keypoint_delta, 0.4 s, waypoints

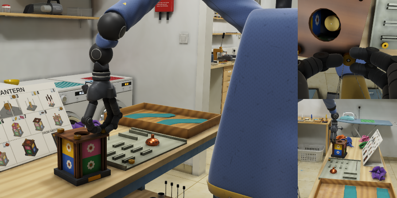R -152 348 1205, 0 100 -1, 63 0 78, 10, tips 0 -18 158, 15 13 160, -15 15 160. Camera 506, 0 19 98, 100 -2 0

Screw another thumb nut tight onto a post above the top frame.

R499500501500501521502500477t500504497i500495497m500493497
